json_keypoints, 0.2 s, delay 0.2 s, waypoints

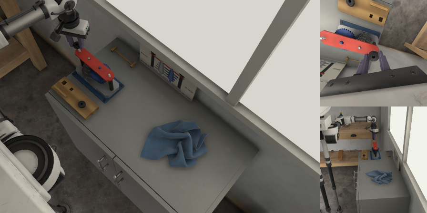R 631 356 181, 0 0 -100, -51 86 0, 28. Base. Camera 292 -293 1081, 37 25 -90, 67 -73 7
{"arm": {"points": [630.5, 356.1, 301.2, 642.9, 335.5, 181.2, 618.4, 376.5, 181.2]}, "base": [0.0, 0.0, 0.000]}

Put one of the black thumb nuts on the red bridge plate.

{"arm": {"points": [636.5, 360.5, 292.5, 642.0, 352.0, 172.5, 631.7, 369.2, 172.5]}, "base": [-0.4, 0.3, 0.000]}
